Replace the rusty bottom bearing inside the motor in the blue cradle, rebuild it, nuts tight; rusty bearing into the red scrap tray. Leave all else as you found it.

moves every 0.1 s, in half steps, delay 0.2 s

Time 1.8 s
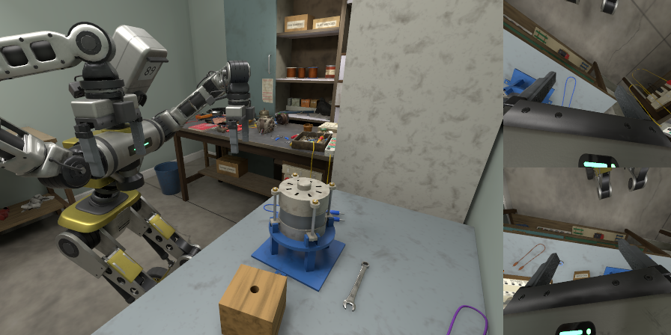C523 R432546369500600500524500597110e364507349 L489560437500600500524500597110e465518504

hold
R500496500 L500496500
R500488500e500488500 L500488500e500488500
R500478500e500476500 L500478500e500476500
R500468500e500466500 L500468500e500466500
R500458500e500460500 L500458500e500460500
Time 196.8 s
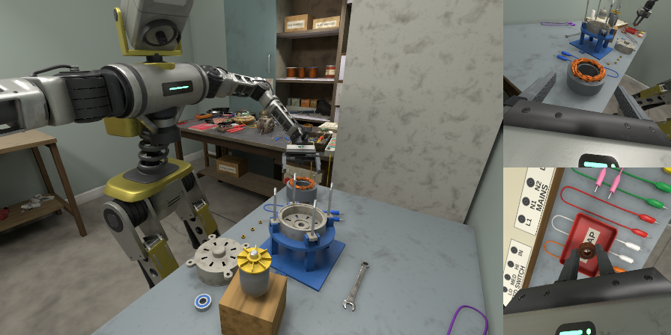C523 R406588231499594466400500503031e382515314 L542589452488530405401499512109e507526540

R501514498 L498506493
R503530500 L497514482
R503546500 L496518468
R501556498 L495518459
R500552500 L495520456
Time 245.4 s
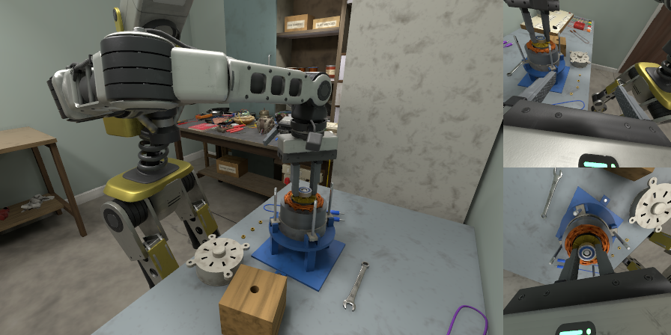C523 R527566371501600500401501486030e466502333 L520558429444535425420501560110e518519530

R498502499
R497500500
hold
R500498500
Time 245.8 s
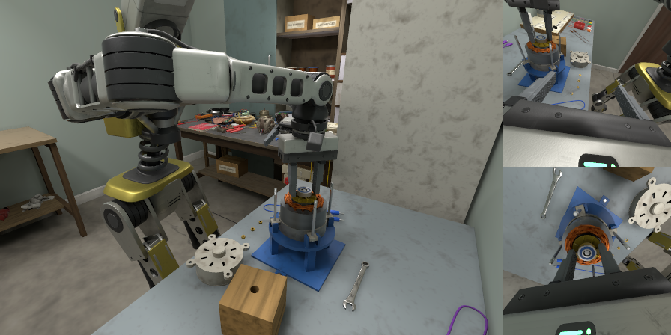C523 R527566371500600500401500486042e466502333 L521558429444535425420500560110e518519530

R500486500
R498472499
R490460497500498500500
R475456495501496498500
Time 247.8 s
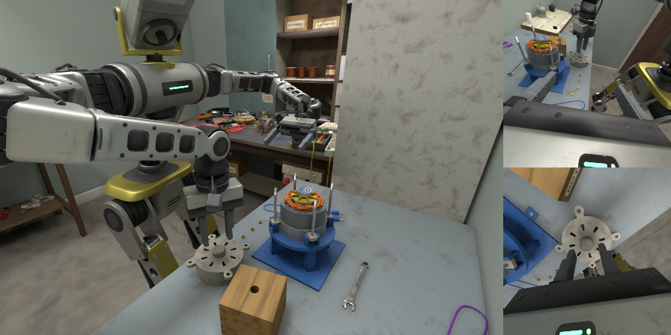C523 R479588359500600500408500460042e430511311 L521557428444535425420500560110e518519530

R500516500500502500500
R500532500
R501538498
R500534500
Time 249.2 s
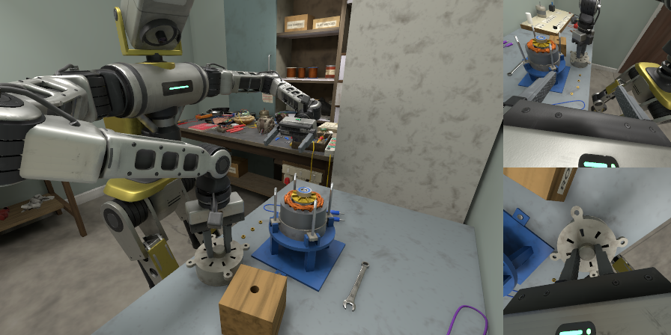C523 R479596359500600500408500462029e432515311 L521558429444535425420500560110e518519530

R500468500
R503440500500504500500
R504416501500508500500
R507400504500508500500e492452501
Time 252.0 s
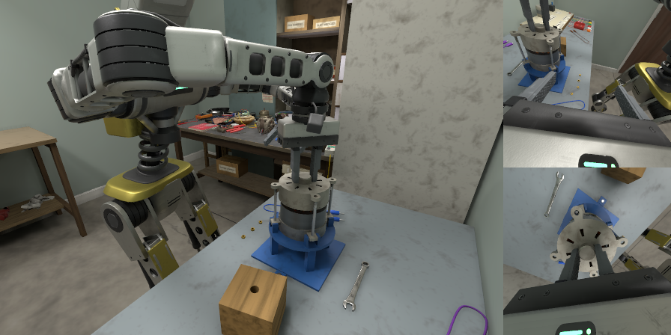C523 R526559371500600500401500486029e465497333 L521558428444535425420500560110e518519530

hold
hold
hold
R499504502
R499510502
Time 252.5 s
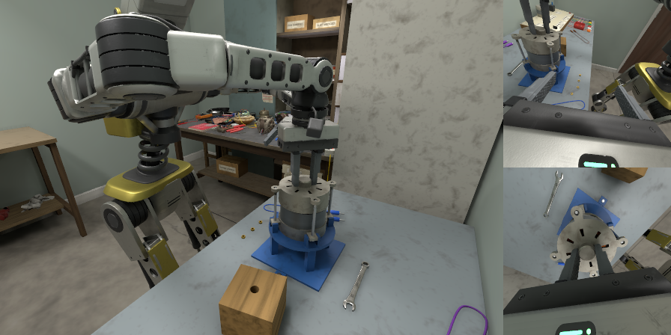C523 R526560371500600500401500486029e465498333 L521558428444535425420500560110e518519530

R500514500
R500514500502500501500
R497518500
R497520500
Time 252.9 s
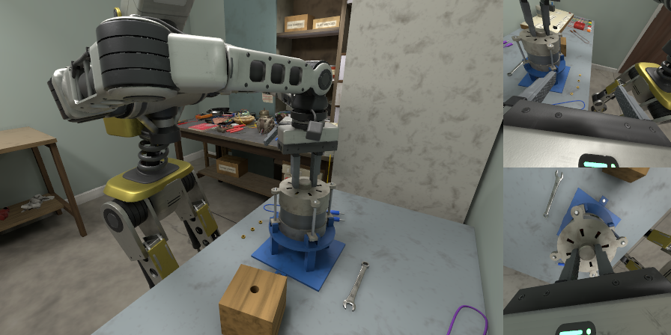C523 R526562371501600500401501486029e465499333 L521558429444535425420500560110e518519530

R497526500
R497530500
hold
R497532500
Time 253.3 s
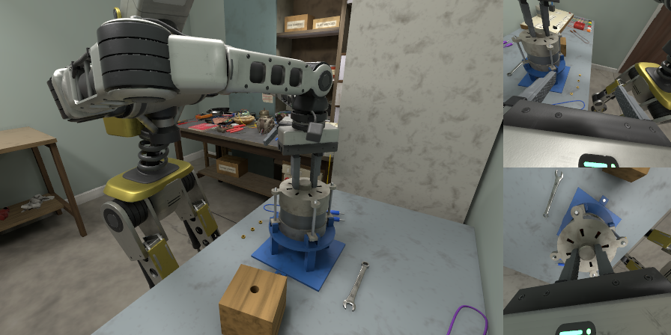C523 R527562371501600500401501486029e465499333 L520558429444535425420501560110e518519530

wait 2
R497516500
R497502500500500503513
R497500500
hold
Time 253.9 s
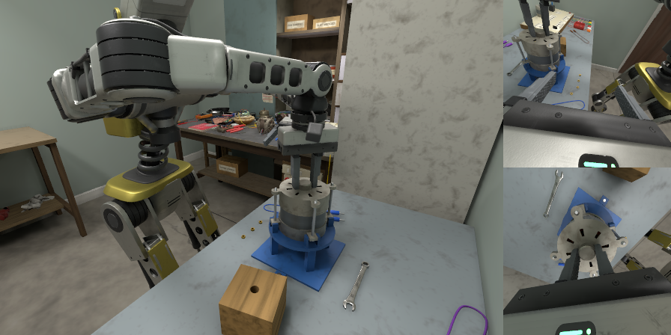C523 R527562371501600500401501486029e465499333 L521558429444535425420500560110e518519530

hold
R500496500 L502500501
R500486500 L508500509
R499474502500494500497 L516500521
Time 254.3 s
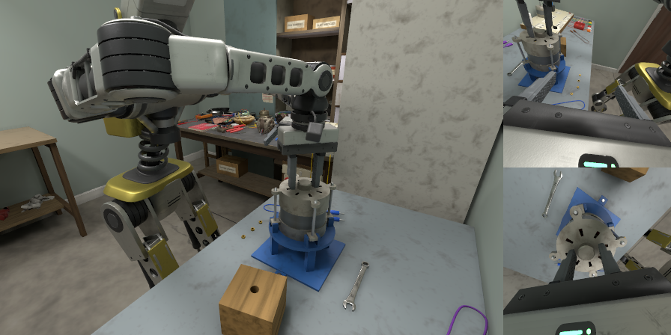C523 R526562371500600500401500486042e465499333 L521558429444535425420500560110e517519530

R493466518500470500500 L524500534
R486464538500442500495 L530500539
R479474558500420500500 L527500533
R473488572500408500495 L519500527
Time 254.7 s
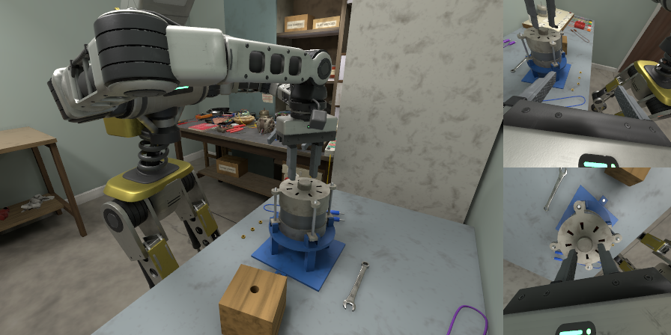C523 R526557372500600500403500477039e465497333 L524558433444535425420500560110e516519532

R471500578500404500500 L510500513
R471510578500404500496
R476530569500404500500
R479550558500404500495 L500502500
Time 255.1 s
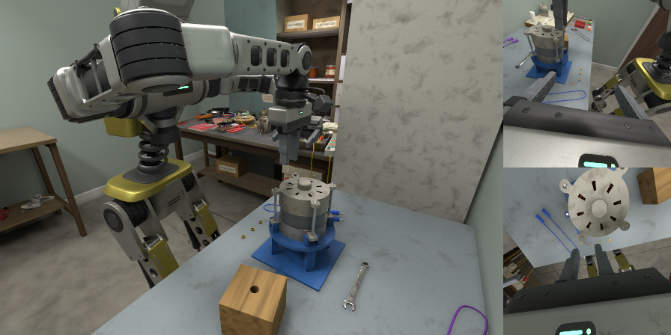C523 R519554389500600500445500417025e468496337 L528557439444535425420500560110e515519533

R482566545502404501500
R487574534502404501500e515536513
R492580525501404498500
R494582519501402498500
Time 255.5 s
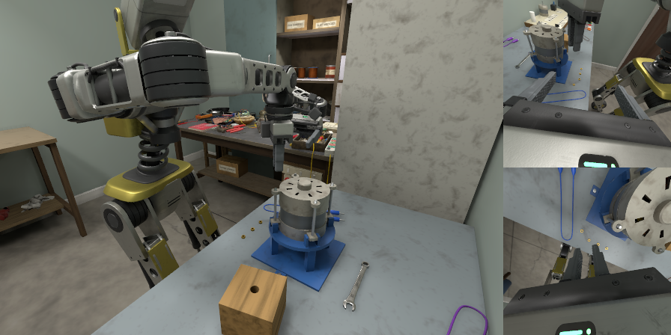C523 R515566401499600500514500401020e473503342 L528558439444535425420500560110e515519533

R495582512500402500500
R496582507500404500500
R498582506500406500500
R499578504500410500500
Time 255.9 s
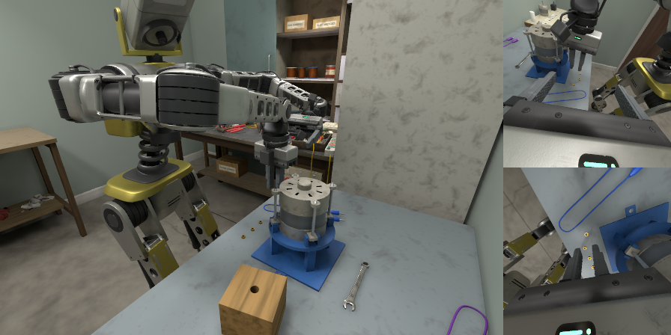C523 R514584405500600500577500437020e476512345 L528558439444535425420500560110e515519533

R502560501501434498500
R500538500501464498500
R498518499500486500500
R500506500500496500500
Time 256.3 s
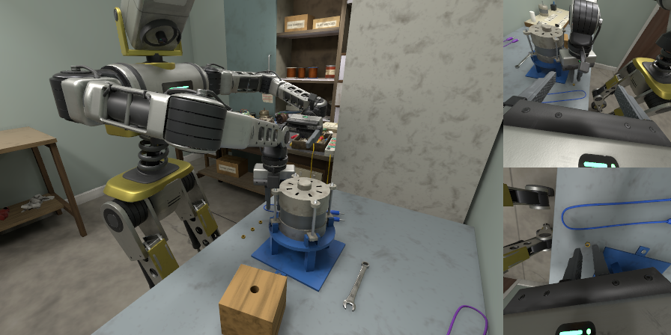C523 R514598406500600500599500488020e477521347 L528558439444535425420500560110e515519533

hold
hold
R498510499
R498522499
R500528500
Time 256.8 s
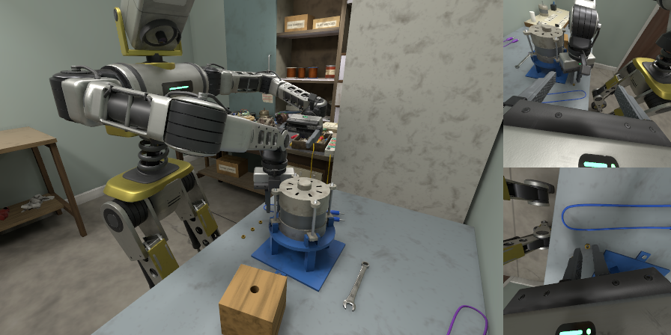C523 R513600405500600500600500492020e477522348 L528558439444535425420500560110e515519533

R500526500
R500516500
hold
hold
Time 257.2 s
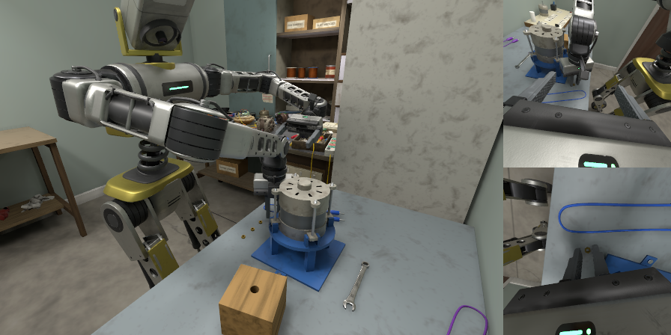C523 R513605405500600500600500491020e477525348 L528558439444535425420500560110e515519533

R500500500500500500480
hold
hold
hold
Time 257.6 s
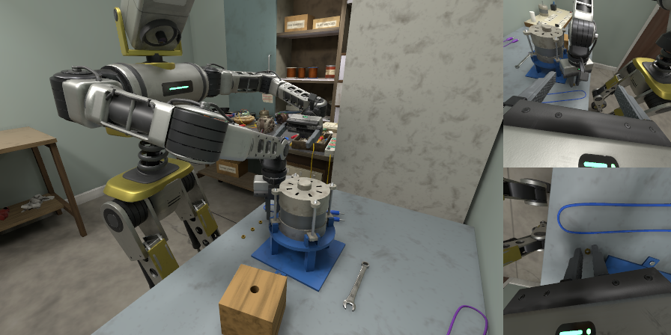C523 R513606405500600500600500492009e477526348 L528558439444535425420500560110e515519533

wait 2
R500486500500496500500
R500470500500488500500
R500444500500462500500
R501422498500434500500
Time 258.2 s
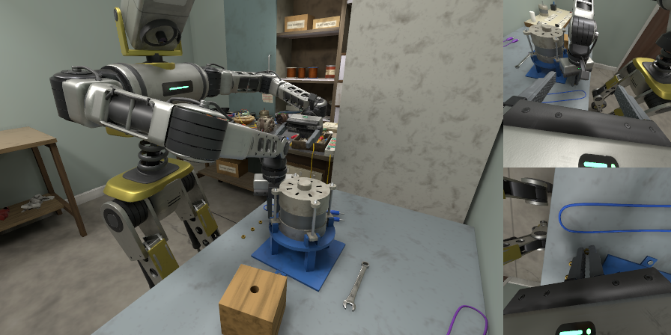C523 R513604405500600500600500494009e477525348 L528558439444535425420500560110e515519533

R503406497500416500500
R502402494499408502500
R504400493499406502500
R506400490500406500500
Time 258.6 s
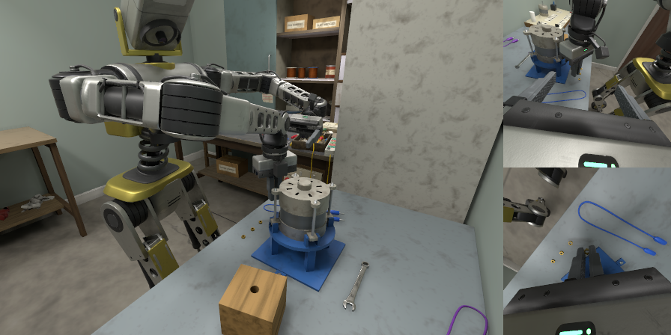C523 R514586405500600500590499544009e476515346 L528558439444535425420500560110e515519533

R511402481500406500500
R515406473500406500500
R524424460500410500500
R530446447499416502500
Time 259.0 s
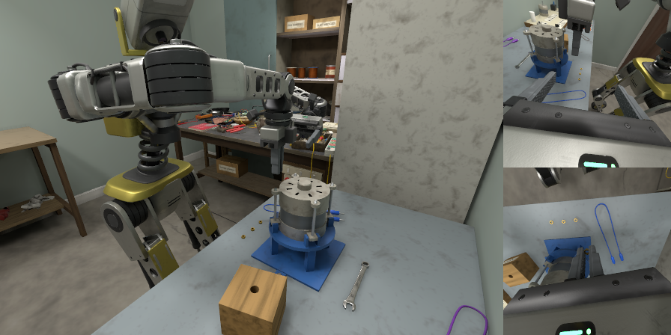C523 R516564401500600500539500592009e474505343 L528558439444535425420500560110e515519533

R533474439499424502500
R532498444500434500500
R523516464500454500500
R510522485498472499500
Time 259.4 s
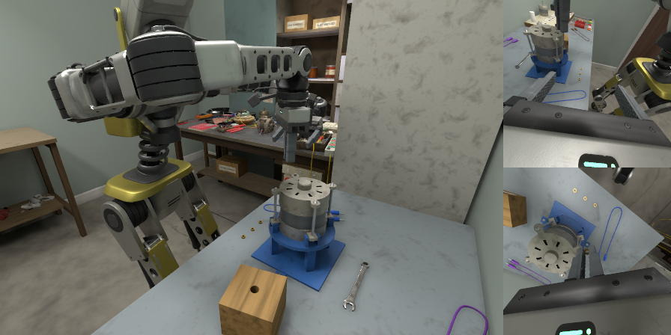C523 R522554390499600500480500598009e471501340 L528558439444535425420500560110e515519533

R503516497498486499500
hold
hold
hold
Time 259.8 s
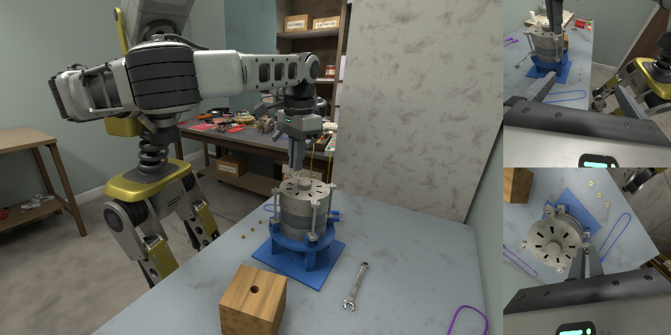C523 R524558387500600500462500593009e471504338 L528558439444535425420500560110e515519533

R500504500
R500510500
R500514500e500500500
R500514500
R502510501
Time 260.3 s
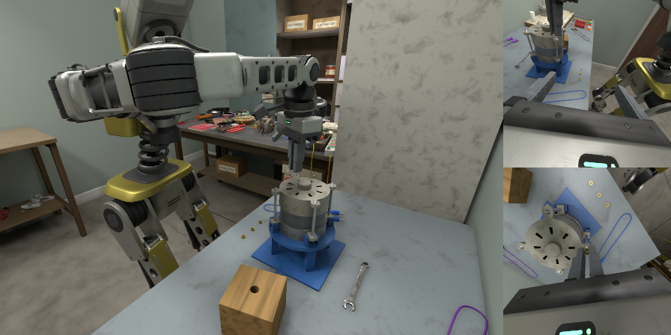C523 R524559387500600500462500593009e471504338 L528558439444535425420500560110e515519533

R502510501500508500500
R500506500500548500500
R500504500500590500500 L500500500
R500504500500608500500
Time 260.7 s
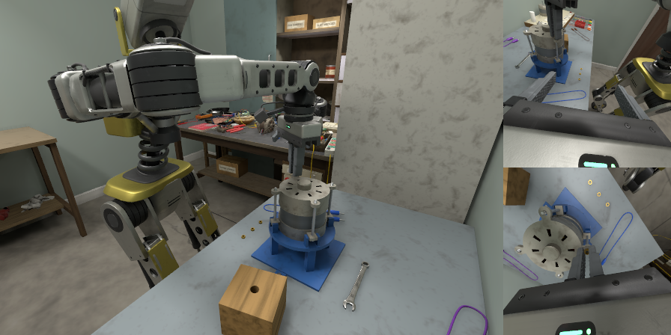C523 R524561386500600500465500593009e471505338 L528558439444535425420500560110e515519533

R500504500500612500500
R500504500500614500500
R500504500500614500500e499488502
R500504500500612500500
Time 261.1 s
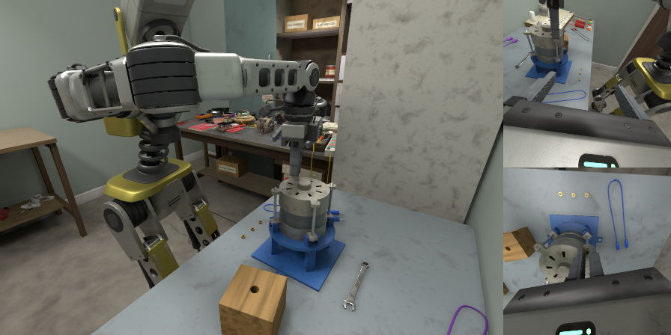C523 R524561387500600500546500589009e471504338 L528558439444535425420500560110e515519533

R500504500500612500500
R500504500500614500500
R500504500500614500500
R500504500500614500500
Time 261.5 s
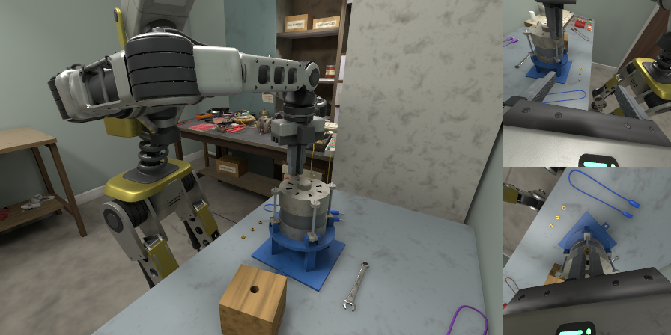C523 R524561387500600500597500524009e470502339 L528558439444535425420500560110e515519533

R500504500500614500500
R500504500500614500500e499488502
R500504500500612500500
R500504500500612500500
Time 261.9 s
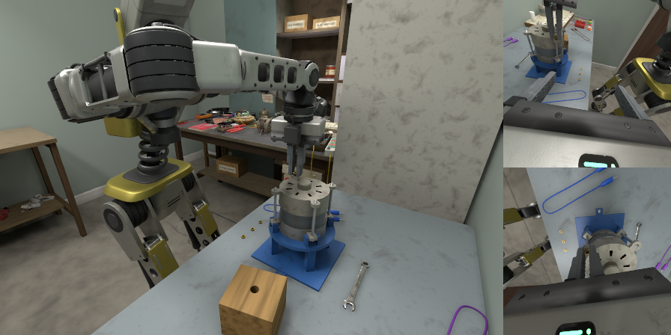C523 R524561387500600500582500443009e470500339 L528558439444535425420500560110e515519533

R500504500500614500500
R500504500500614500500e499484504
R500504500502614501500
R499504502502614501500
